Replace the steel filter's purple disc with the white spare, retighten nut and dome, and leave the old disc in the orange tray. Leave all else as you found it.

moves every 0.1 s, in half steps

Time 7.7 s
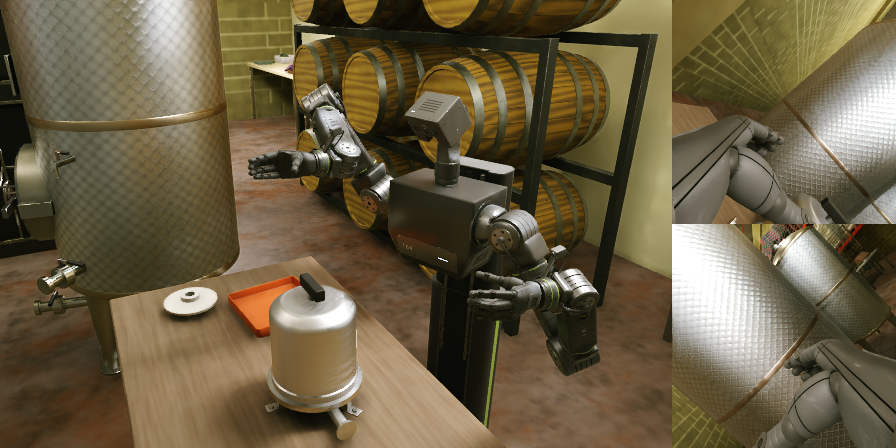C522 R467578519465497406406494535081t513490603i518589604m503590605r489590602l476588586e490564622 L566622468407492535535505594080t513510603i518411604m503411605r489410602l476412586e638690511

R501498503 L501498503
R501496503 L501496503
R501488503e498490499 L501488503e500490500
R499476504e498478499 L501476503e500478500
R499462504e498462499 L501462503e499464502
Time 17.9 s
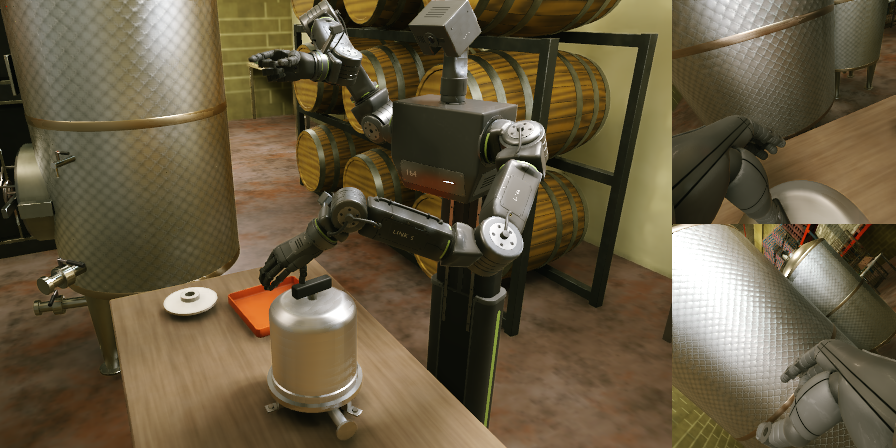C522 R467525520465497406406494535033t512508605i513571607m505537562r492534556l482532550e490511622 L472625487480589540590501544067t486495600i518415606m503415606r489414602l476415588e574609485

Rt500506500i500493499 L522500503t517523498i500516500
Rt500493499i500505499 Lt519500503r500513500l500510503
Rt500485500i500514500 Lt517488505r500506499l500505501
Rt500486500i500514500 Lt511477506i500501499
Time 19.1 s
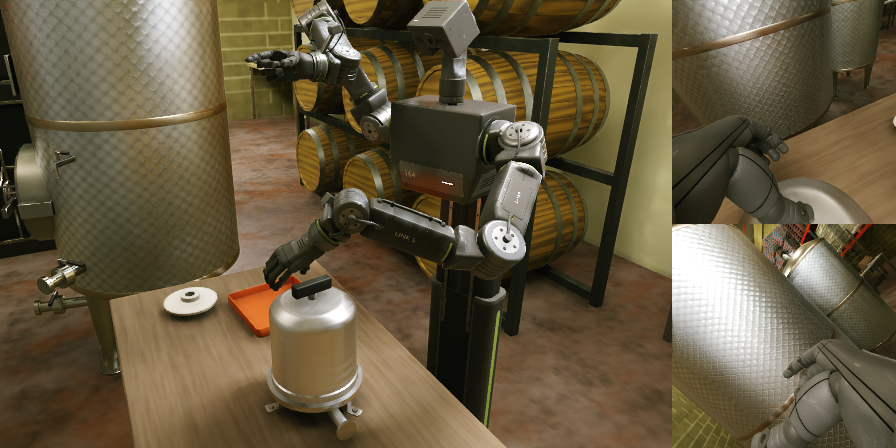C522 R467525520465497406406494535043t513501605i512578606m505537562r492534556l482533550e491511622 L475625488480589540591502542061t512497605i518424605m503424605r489423602l477422590e577611484

L507490505492538497500m500491500l500493497
L513492509489544498500i500496500
L521496512487548501500e499474487
L524496514487550501500e502470487
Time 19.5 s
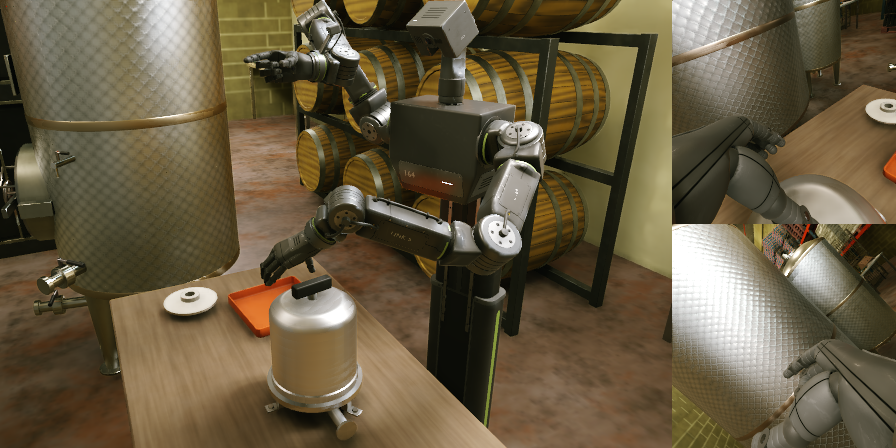C522 R466525519465497406406494535043t513501605i512578606m505537562r492534556l482533550e491511622 L477624488491592539598501520080t513507604i518414605m503415605r489414602l477415587e575607483

L527498514487550501500e505470486
L527498514487550501500e500466486
L524500514487548501500e501460484
L524500514486548503500e497462486
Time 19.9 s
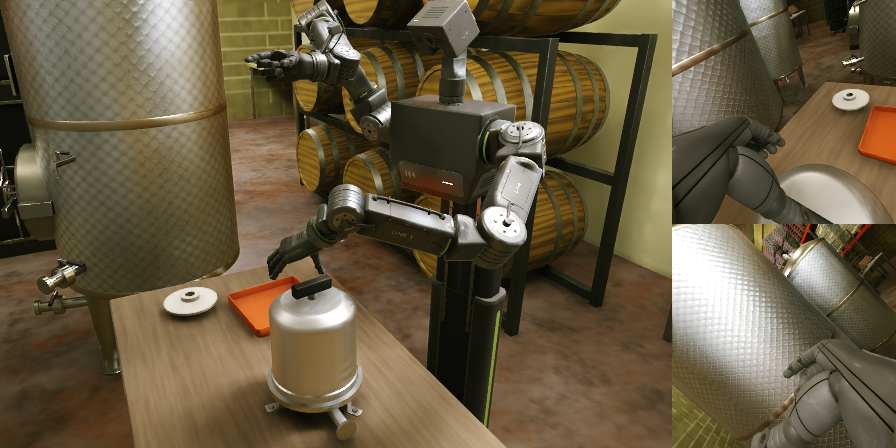C522 R467525520465497406406494535043t513501605i512578606m505537562r492534556l482533550e491511622 L481624490500594533600503492080t513507604i518415605m503415605r489414602l477415587e576602481

L524500514487548501500e496460488
R503500502 L526500515487550501500e495460489
L526498515487550501500e492454490
L526500515487546501500e494456491
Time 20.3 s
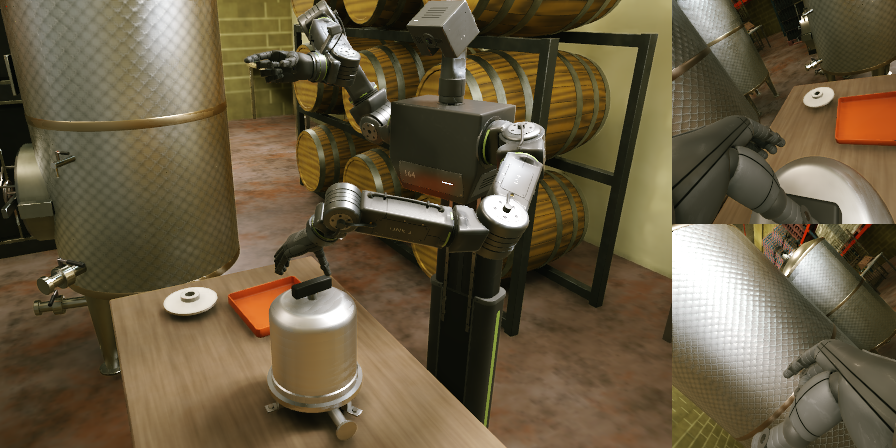C522 R467525520465497406406494535043t513501605i512578606m505537562r492534556l482533550e491511622 L485624492507596525594502465080t513507604i518415605m503415605r489414602l477415587e576596478

L523504513489542502500e495462494
L519518511492532502500e493472495
L513532506494520501500
L508542503
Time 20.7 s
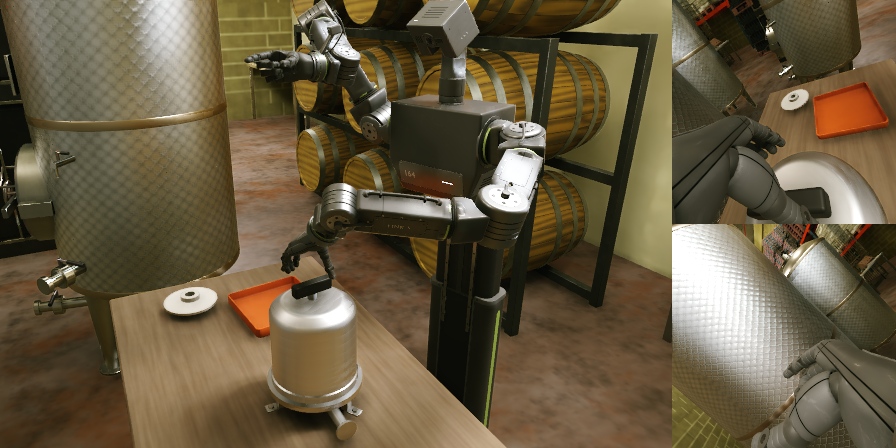C522 R467525520465497406406494535043t513501605i512578606m505537562r492534556l482533550e491511622 L488627494511598518585500447080t513507604i518415605m503415605r489414602l477415587e575591477

L503542502
L500532507
L497518512
L493506514
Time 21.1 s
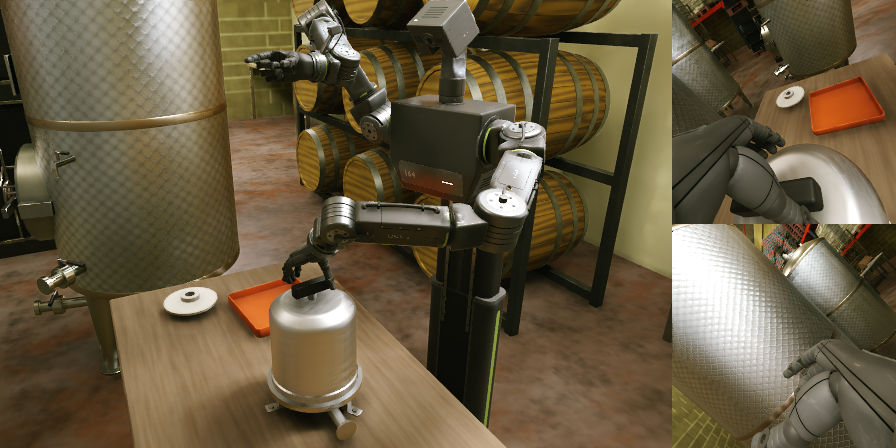C522 R467525519465497406406494535043t513501605i512578606m505537562r492534556l482533550e491511622 L488632494511598518584500446080t513507604i518415605m503415605r489414602l477415587e575593478

L491502516500496500500
L491500516500490500500
L490500515503484499500t500497501
L488498514504476498500
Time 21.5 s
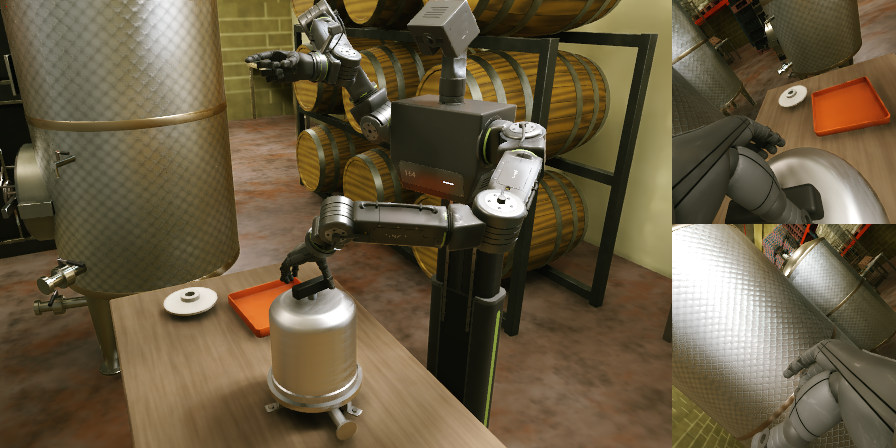C522 R467525519466497406406494535043t513501605i512578606m505537562r492534556l482533550e491511622 L486633496511598518586500450080t512510603i518415605m503415605r489414602l477415587e575593478

L484498513507470497500t501495502
L482498512507466497500t501494502
L480500508507464497500t501494502
L485500504504470498500t501494502
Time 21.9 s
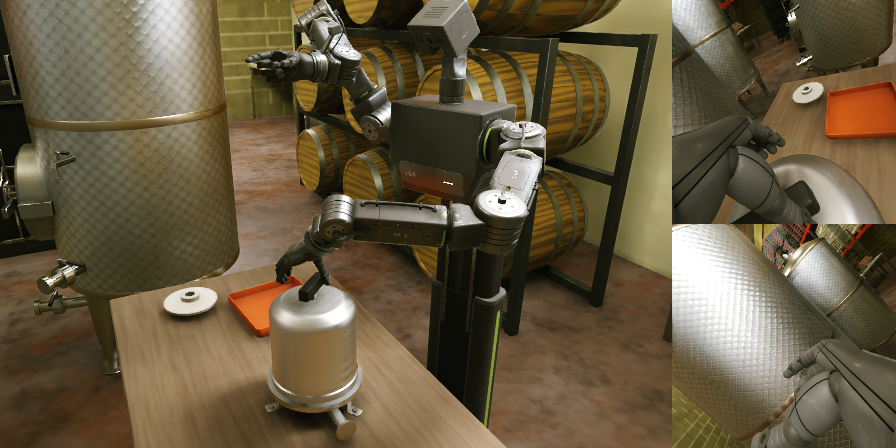C522 R467525519465497406406494535043t513501605i512578606m505537562r492534556l482533550e491511622 L484633497509597524594500466080t513509604i518415605m503415605r489414602l477415587e575593478

L491500503t500494502
hold
hold
hold
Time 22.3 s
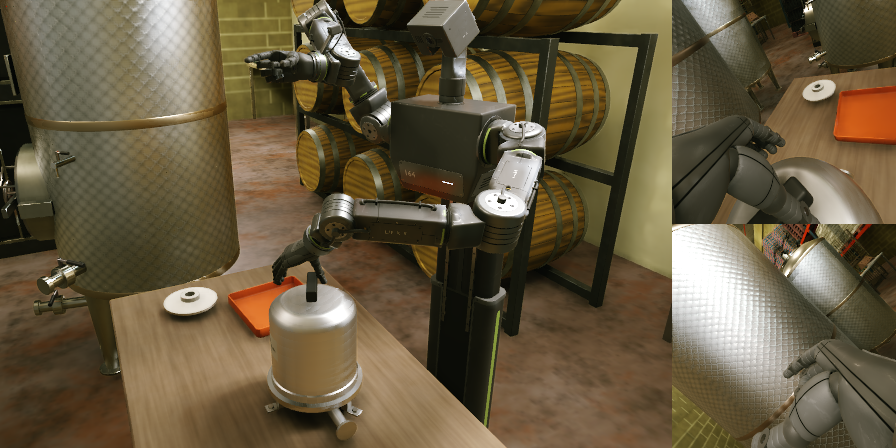C522 R467525520465497406406494535043t513501605i512578606m505537562r492534556l482533550e491511622 L482633498507597525596500473078t513505605i518415605m503415605r489414602l477415587e575593478

hold
Lt499498500
hold
R501498506 Lt499498500
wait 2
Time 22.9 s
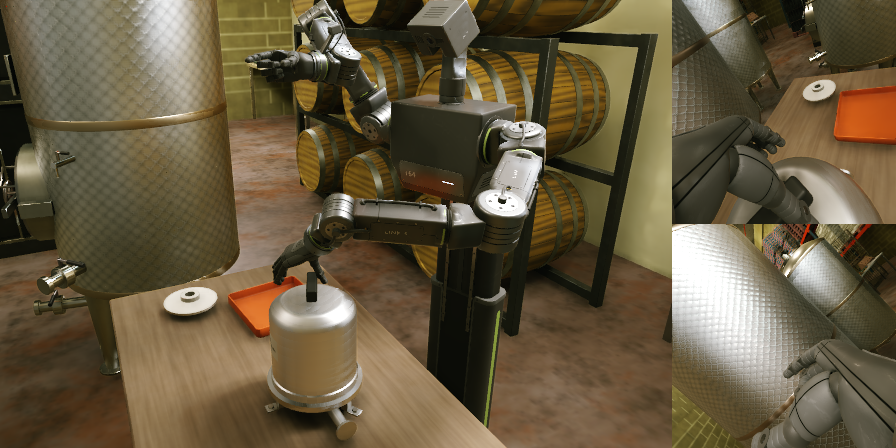C522 R467525520465497406406494535043t513501605i512578606m505537562r492534556l482533550e491511622 L482633498507597525596500473079t513506604i518415605m503415605r489414602l477415587e575593478

Lt499498500
Lt499500499
Lt499502498
Lt499503498
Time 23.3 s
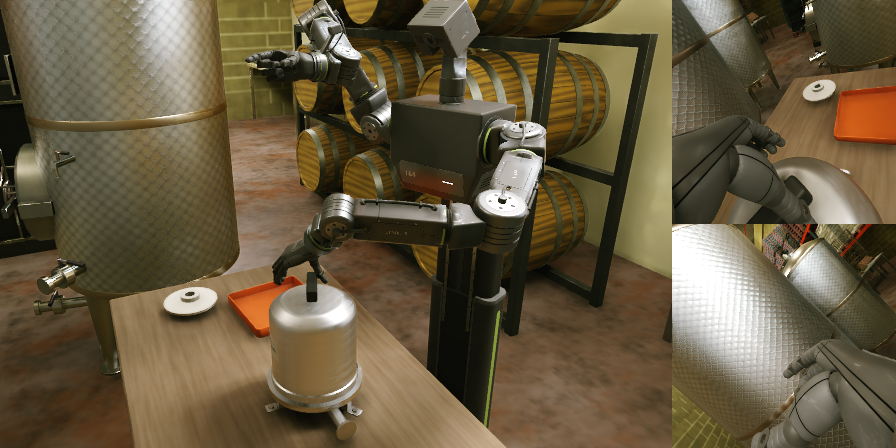C522 R467525520465497406406494535043t513501605i512578606m505537562r492534556l482533550e491511622 L482633498507597525596500473080t513510601i518415605m503415605r489414602l477415587e575593478

hold
L496500502502490501500
L488498499504476501500
L478498497508464498500t499499501
L467498495510458500500
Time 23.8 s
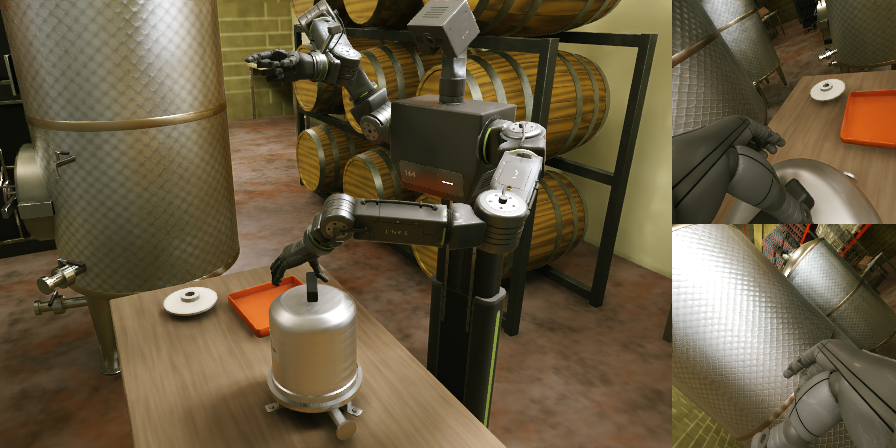C522 R467525520465497406406494535043t513501605i512578606m505537562r492534556l482533550e491511622 L481632497505596527598500483080t512514600i518415605m503415605r489414602l477415587e575593478

L456498489510456500500
L450498481510456500500t498496502
L449498468509456501500
L454496454511456502500
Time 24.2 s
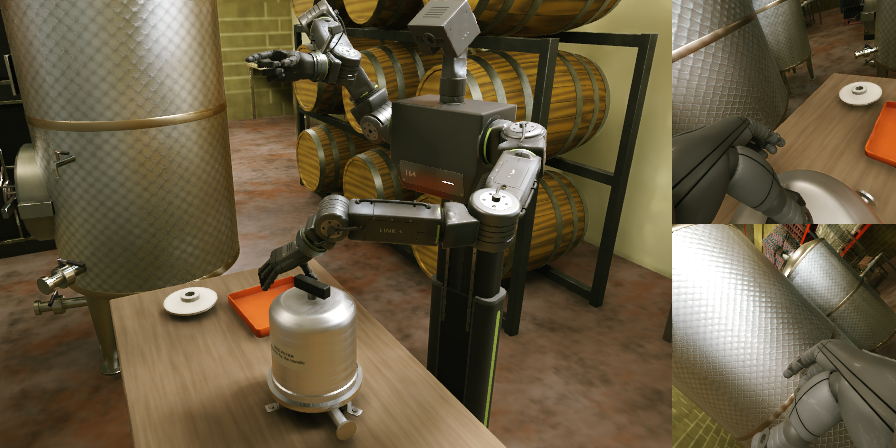C522 R467525520465497406406494535043t513501605i512578606m505537562r492534556l482533550e491511622 L473632495498594533600500507080t512515600i518415605m503415605r489414602l477415587e572593479

L466498440511456502500
L479498432509456504500
L499498427509454504500
L518496425509456504500t498498500
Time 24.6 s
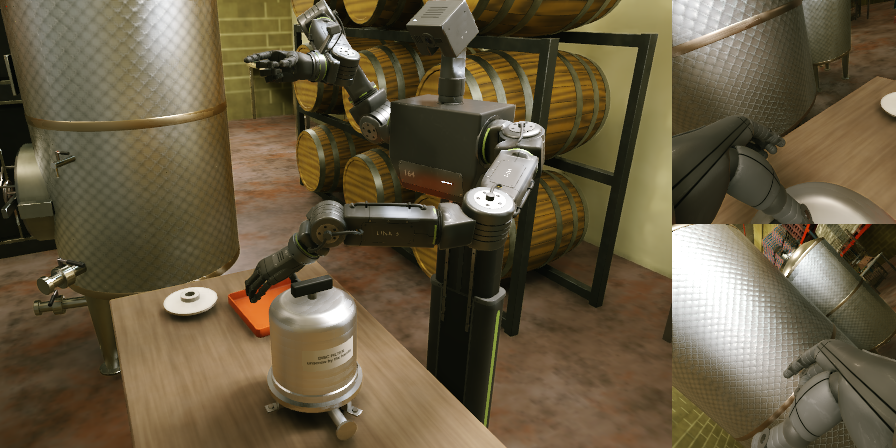C522 R466525520465497406406494535043t513501605i512578606m505537562r492534556l482533550e491511622 L468632485488592537595500531080t513512602i518415605m503415605r489414602l477415587e571593480

L534498433509466504500
L542498446508480506500e544500479
L546498461508490506500t495501499
L546498476508498506500t494502499
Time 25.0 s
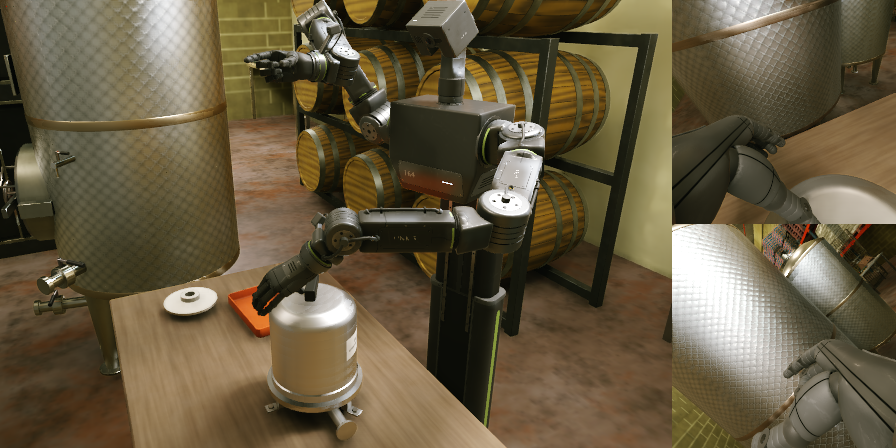C522 R466525520465497406406494535043t513501605i512578606m505537562r492534556l482533550e491511622 L473632475480590539589500546080t514508603i518415605m503415605r489414602l477415587e578593477

L536498486
hold
hold
Lt500501499
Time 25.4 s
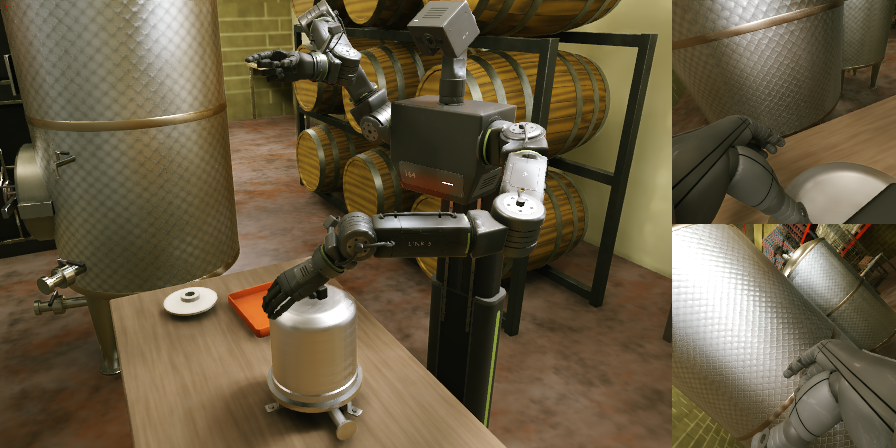C522 R467525520466497406406494535043t513501605i512578606m505537562r492534556l482533550e491511622 L477632473478588541589501546080t509509602i518415605m503415605r489414602l477415587e583594475

L502498504501500498500
Lt501502499
Lt502502500
Lt503502500
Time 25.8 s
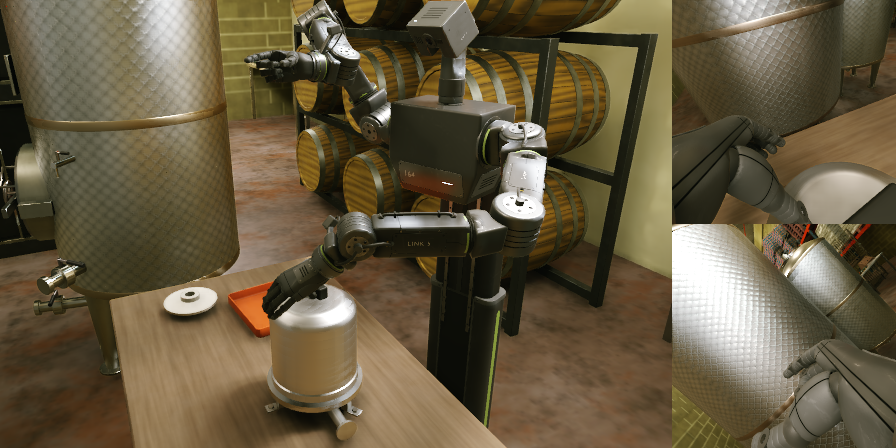C522 R467525520465497406406494535043t513501605i512578606m505537562r492534556l482533550e491511622 L477632473479588542589500546080t509509602i518415605m503415605r489414602l477415587e583593475

hold
Lt503502499
L510500507t504502499
L522500507
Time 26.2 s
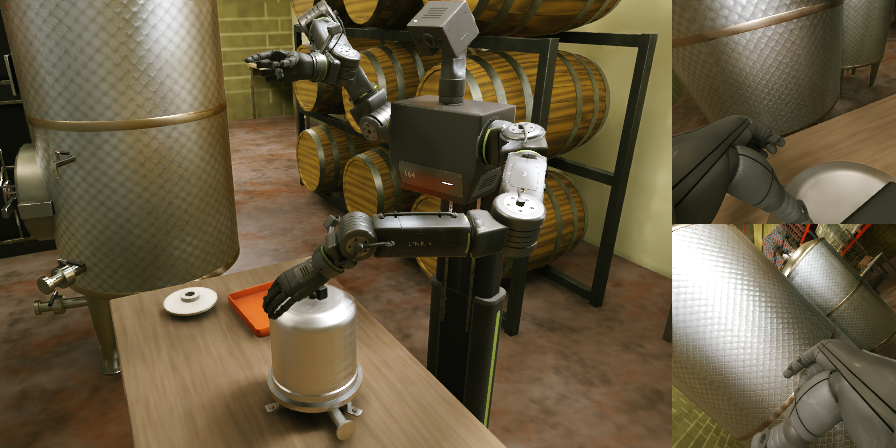C522 R467525520465497406406494535043t513501605i512578606m505537562r492534556l482533550e491511623 L478632473479588542589500545080t510507603i518415605m503415605r489414602l477415587e583593475

L538498519t504503499
R505498503 L551498532
L550498551t504506498
L538498565
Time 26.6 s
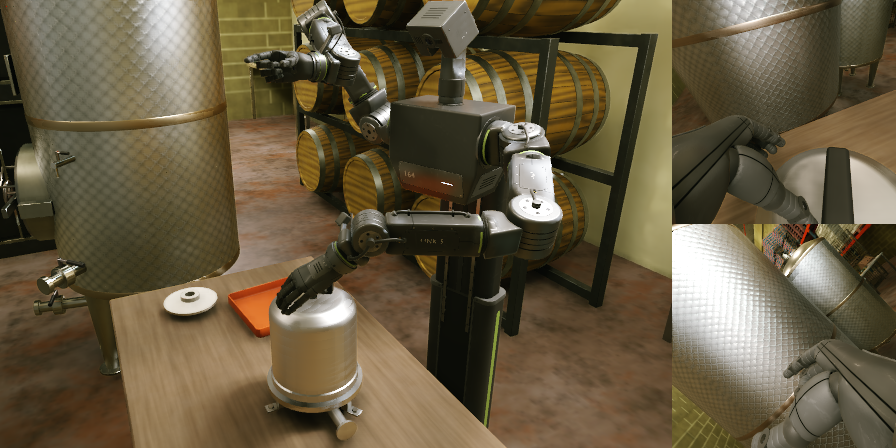C522 R467525520466497406406494535043t513501605i512578606m505537562r492534556l482533550e491511623 L484632478479588542589500546080t513507603i518415605m503415605r489414602l477415587e589594473

L515498571
L489498570
L465498558
L445498545t502501500
